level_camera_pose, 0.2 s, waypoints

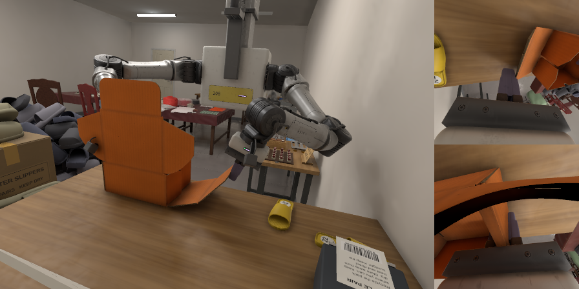R -277 306 652, 2 100 -1, -95 2 31, 9. L 67 246 539, -31 94 10, -90 -33 29, 0. Base. Camera 351, 2 30 95, 100 -8 0
R431576413502600499405502531009 L517562385469594510410467529000 B500500500

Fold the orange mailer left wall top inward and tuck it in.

R431578413501600500405500531008 L512556387462592512413460528000
